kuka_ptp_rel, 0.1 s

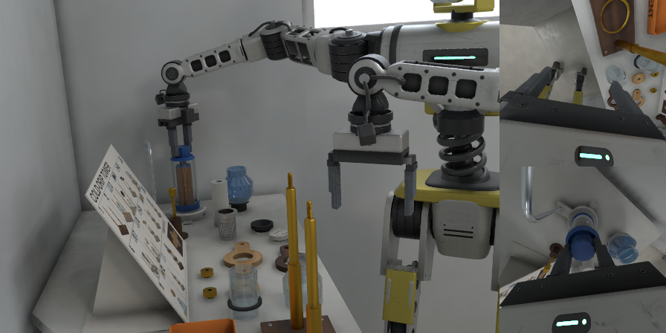R joints 78 129 -101 63 106 -75 -148, -32 -735 950, 0 0 -100, -99 17 0, 41. L joints 83 1 -82 85 82 -98 84, 396 -77 988, 0 0 -100, 0 -100 0, 110. Torso joints 442. Base. Camera 1346 215 1307, -85 -46 -24, -46 89 -6

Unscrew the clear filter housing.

R: PTP_REL {A1 0.01, A2 0.01, A3 0.02, A4 0.02, A5 -0.02, A6 0.00, A7 -0.24}
R: GRIP(0.8)
